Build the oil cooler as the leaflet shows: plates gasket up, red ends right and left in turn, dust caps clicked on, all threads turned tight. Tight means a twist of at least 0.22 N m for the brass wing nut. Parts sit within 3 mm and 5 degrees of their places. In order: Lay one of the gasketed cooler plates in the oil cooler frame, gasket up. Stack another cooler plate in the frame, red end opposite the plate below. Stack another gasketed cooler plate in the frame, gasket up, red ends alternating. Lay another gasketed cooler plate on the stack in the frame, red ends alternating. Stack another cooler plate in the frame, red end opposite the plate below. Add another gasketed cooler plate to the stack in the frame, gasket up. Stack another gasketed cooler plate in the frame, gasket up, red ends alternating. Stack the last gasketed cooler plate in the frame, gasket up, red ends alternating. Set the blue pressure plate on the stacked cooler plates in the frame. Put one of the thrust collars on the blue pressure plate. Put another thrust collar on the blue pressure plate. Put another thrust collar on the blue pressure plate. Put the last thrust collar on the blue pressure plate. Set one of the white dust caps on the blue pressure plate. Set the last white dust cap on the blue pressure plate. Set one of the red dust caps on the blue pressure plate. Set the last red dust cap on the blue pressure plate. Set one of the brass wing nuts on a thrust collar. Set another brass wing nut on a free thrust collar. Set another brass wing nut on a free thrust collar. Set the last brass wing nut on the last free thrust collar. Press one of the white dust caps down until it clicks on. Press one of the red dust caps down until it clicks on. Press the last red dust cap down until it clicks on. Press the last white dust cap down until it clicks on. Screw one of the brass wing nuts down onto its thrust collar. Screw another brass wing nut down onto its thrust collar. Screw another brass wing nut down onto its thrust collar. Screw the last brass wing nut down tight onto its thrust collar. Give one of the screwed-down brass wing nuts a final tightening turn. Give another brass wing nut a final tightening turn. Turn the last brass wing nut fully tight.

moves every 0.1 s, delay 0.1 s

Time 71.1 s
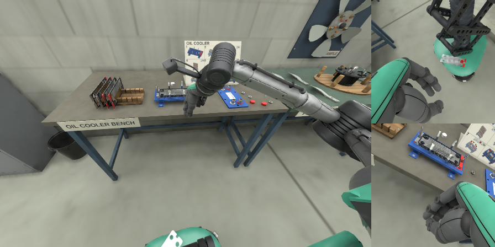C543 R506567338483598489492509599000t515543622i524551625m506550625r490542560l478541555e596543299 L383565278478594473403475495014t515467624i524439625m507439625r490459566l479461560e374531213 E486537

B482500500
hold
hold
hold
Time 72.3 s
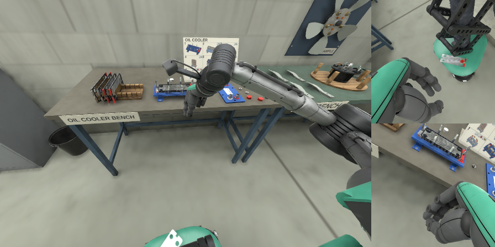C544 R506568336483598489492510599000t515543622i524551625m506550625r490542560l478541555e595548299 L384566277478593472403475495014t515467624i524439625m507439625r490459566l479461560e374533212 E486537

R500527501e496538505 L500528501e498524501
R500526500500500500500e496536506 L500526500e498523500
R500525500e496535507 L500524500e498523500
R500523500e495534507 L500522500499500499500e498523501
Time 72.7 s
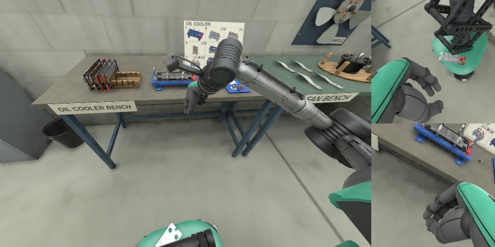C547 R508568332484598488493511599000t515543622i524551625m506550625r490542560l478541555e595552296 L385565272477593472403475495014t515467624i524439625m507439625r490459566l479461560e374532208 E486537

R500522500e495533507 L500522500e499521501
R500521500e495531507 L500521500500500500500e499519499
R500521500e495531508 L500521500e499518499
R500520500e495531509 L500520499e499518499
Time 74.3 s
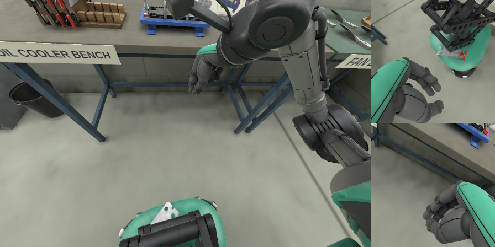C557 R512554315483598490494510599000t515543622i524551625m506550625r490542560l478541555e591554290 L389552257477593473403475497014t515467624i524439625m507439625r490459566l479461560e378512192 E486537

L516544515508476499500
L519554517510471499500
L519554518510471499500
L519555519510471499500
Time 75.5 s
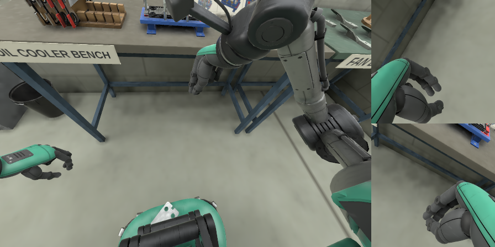C557 R512554315483598489494510599000t515543622i524551626m506550625r490542560l478541555e591554290 L413612275500599487460488409015t515468624i524439625m507438625r490459566l479461560e376517195 E486537

L531544498490477499500
L533545494486477499500t500503500i500497500m500497500
L535545491482478498500
L535545489480479498500t500503500i500497500m500497500
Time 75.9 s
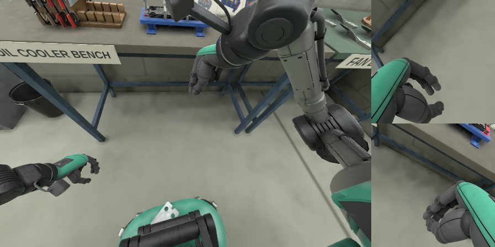C557 R512554315483598489494510599000t515543622i524551626m506550625r490542560l478541555e591554290 L427630273509596472490473404019t515470624i524436625m507436625r490459566l479461560e377541202 E486537

L535545488479479498500
L535545487479479497500t500503500i500497500m500497500e522550521
L535545487479479497500e525545521
L535544487480480498500t500503500i500497500m500497500
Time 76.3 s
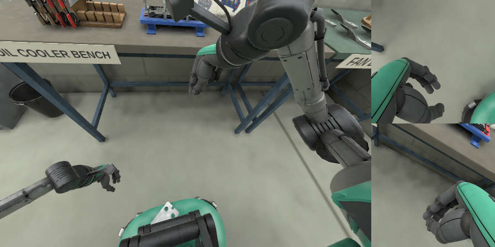C557 R512554315483598489494510599000t515543622i524551626m506550625r490542560l478541555e591554290 L442649267525582449517445418025t515473624i524433625m507433625r490459566l479461560e386563211 E486537

L535544486480480498500
L532540485482482498500i500498500m500498500
L530535484487486498500
L527529482491491499500
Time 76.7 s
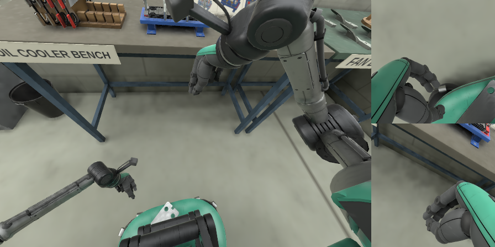C557 R512554315483598489494510599000t515543622i524551626m506550625r490542560l478541555e591554290 L457666260544565438534424444030t515476624i524431625m507430625r490459566l479461560e399577215 E486537

L525524480495494499500
L524520480497497500500
L523518480
L522516480
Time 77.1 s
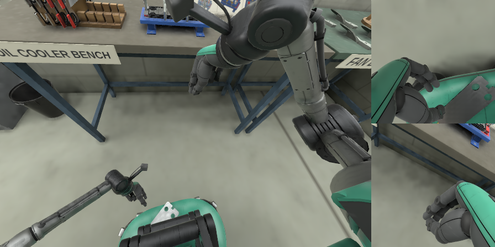C557 R512554315483598489494510599000t515543622i524551626m506550625r490542560l478541555e591554290 L468676252549560437537420453031t515476624i524430625m507430625r490459566l479461560e406583214 E486537

L521516479
L520514481501499500500e509507496
L516511484
L510507491
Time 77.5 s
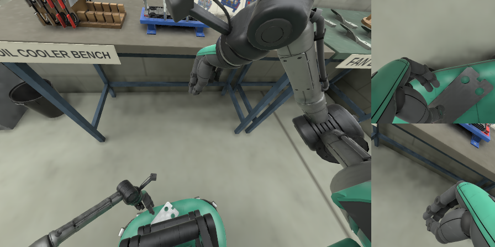C557 R512554315483598489494510599000t515543622i524551626m506550625r490542560l478541555e591554290 L476682243549560437537420453031t515476624i524430625m507430625r490459566l479461560e410586212 E486537

L504503496
hold
L500500500
hold
E507506
E528522
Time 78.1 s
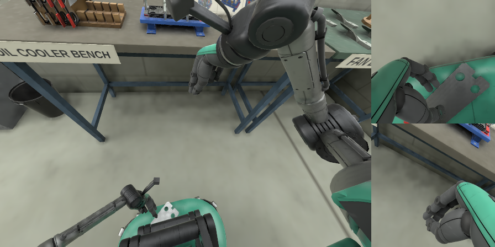C557 R513554315483598489494510599000t515543622i524551626m506550625r490542560l478541555e591554290 L478684242549560437537420453031t515476624i524430625m507430625r490459566l479461560e411587212 E486537

E555543
E573557
E569554
E546536
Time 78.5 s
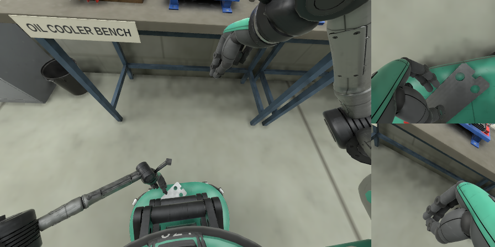C568 R530551314481598493514510599000t515543622i524551626m506550625r490542560l478541555e602552274 L481681250536560429527420446031t515476624i524430625m507430625r490459566l479461560e410584234 E498547

hold
hold
hold
hold
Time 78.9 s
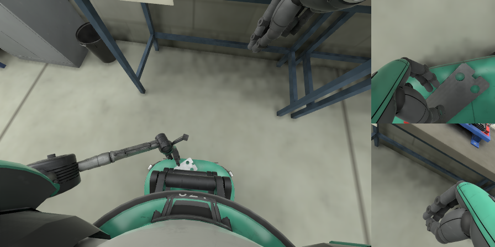C573 R539551313481598495525510596000t515543622i524551626m506550625r490542560l478541555e606551265 L484680254528560425521420443031t515476624i524430625m507430625r490459566l479461560e411584246 E505552

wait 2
L504502492t500499500i500501500m500501500
L508504485t501494499i500503499m500503499r500500499l500500499
L509504481t500498500i500503500m500503500r500501500l500499500
L509504482t500498500m500502500l500499500
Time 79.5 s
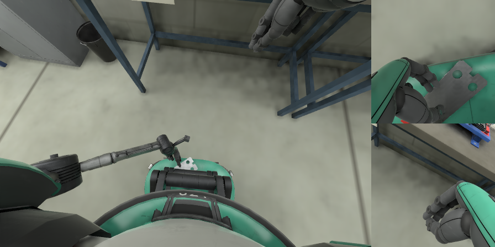C573 R539551313481598495525510596000t515543622i524551626m506550625r490542560l478541555e606551265 L486682250528560425521420444026t515473624i524432625m507432625r490459566l479461559e412585244 E505552

L509505483t500494499i499503500m500503499r500500499l500500499
L508506485t500501500i500501500m499500500r500499500l500501500
L505507490t501495499i500503499m500503499r500499499
L503509494t500502501i501501500m500501501r500500501l500500501
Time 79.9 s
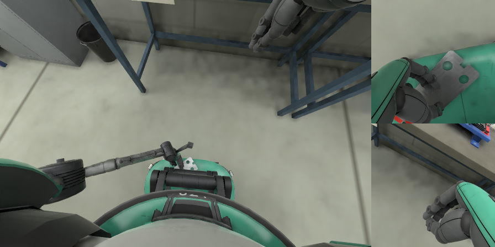C573 R539551313481598495525510596000t515543622i524551626m506550625r490542560l478541555e606551265 L489684243528560425521420444021t515470624i523434625m506434625r490460565l479461559e415586241 E505552

L501510497t500498500i500501500m500501500
L500509499t501492498i499504499m500504499r500500498l501499498
L500505500t500501500i500499500m500500501r500500501l501500500
Lm500499501r500500501
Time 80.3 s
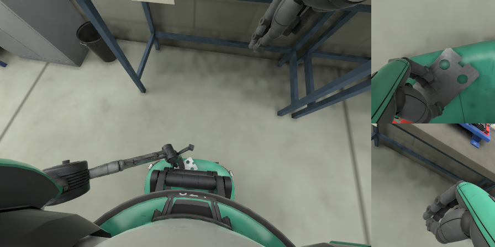C573 R539551313481598495525510596000t515543622i524551626m506550625r490542560l478541555e606551265 L490688242528560425521420444014t516466623i523437625m506437624r490460565l479461559e417587241 E505552

Lt499506502i501498501m500498501l500500501
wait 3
L500500500
hold
L500500500
hold
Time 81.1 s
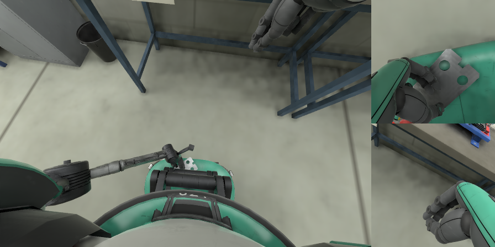C573 R539551313481598495525510596000t515543622i524551626m506550625r490542560l478541555e606551265 L490688242528560425521420443021t515472625i524436625m506435625r490460566l479461559e417587241 E505552

hold
Lt500504500i500495500m500495500
L500500500t500509500i500490500m500491500
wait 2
Lm500496500
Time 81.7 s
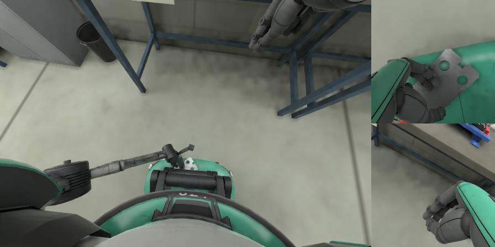C573 R539551313481598495525510596000t515543622i524551626m506550625r490542560l478541555e606551265 L490688242528560425521420443037t515480625i524426625m506429625r490460566l479461559e417587241 E505552

Lm500496500
Lm500495501
hold
Lm500494501
Lm500494501
Rm500499500 Lm500493501
hold
hold
Lm500493501
Lm501492501
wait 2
L498501504m500492501
L497501508m500491501
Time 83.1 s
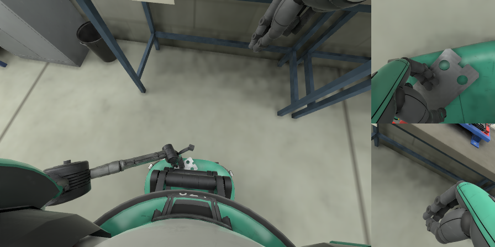C573 R539551313481598495525510596000t515543622i524551625m506550625r490542560l478541555e606551265 L490688242528560425521420443039t515481625i524426625m507427625r490460566l479461559e417587241 E505552

L496501510
L496501510
L496501510
L500500500
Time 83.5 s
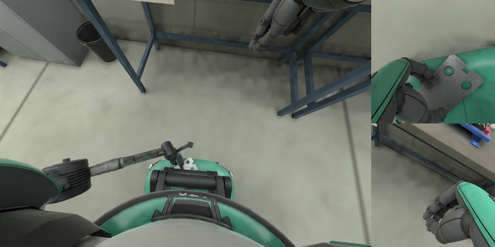C573 R539551313481598495525510596000t515543622i524551625m506550625r490542560l478541555e606551265 L488688246528560425521420443042t515481625i524426625m506423625r490460566l479461559e417587242 E505552

Lm500496501
Lm500498501
hold
Lm500499501
Lt500499500i500501500m500498501
L501497498500500500500t500497500i500503500m500505500
L502492498t500496500i500504500m500506500
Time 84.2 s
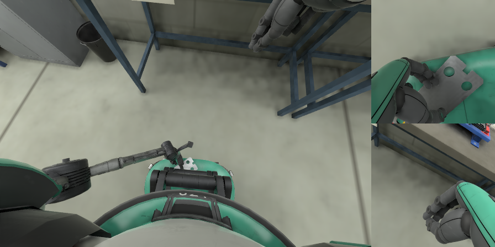C573 R539551313481598495525510596000t515543622i524551625m506550625r490542560l478541555e606551265 L488688246528561426521421443041t515480625i524426625m506422626r490460566l479461559e416587242 E505552

L508491499502502499500t500495500i500505500m500507499
L515495499505505498500t500498500i499501500m500502499
L522498499508507497500t501493499i499503500m500503499r500500499l500500499
L525500499509508497500t500498500i500503500m500503500r499500500l500501500
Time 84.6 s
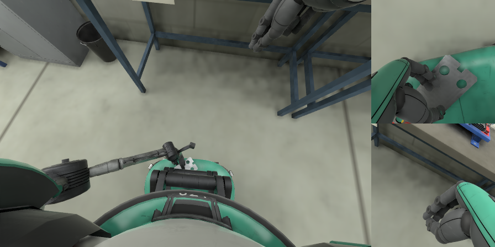C573 R539551313481598495525510596000t515543622i524551625m506550625r490542560l478541555e606551265 L493685245525564427517423438032t515476625i524430625m506429625r490460566l479461559e418588241 E505552

L525500499509508497500t500495500i500505500m500505500
L525501499509508497500i500505500m500504500l500500501
L524501499509507497500t500496500i500505500m500505500
L521503498508506497500m500505500e513504501
